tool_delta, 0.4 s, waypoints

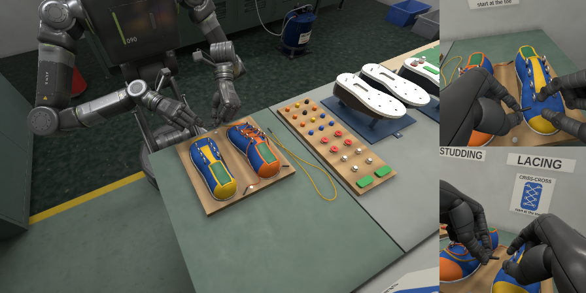R -81 497 469, 75 63 -19, 37 -65 -67, 2, tips 14 34 124, 16 58 125, 7 44 66, -10 42 59, -22 41 54. L -34 511 483, -39 83 -39, -57 11 82, 0, tips 15 -37 124, 16 -53 126, 6 -44 65, -10 -41 58, -22 -41 53. Base. Camera 604, -3 80 61, 100 4 0

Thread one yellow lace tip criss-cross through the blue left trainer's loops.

R462515495496490500502t500500500i499502500m500501505r500500504l501498505 L508474513505474509500t501493498i501507498m500500500r500500500l501500500 B500500500
